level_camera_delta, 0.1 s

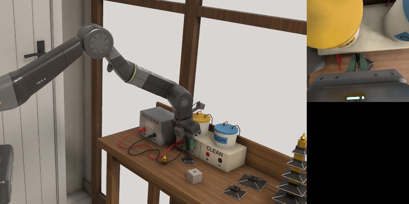R 177 656 1362, 25 94 23, 66 0 -75, 11. Camera 702, 2 33 94, 100 -5 0

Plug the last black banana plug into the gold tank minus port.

R508500506501500499489
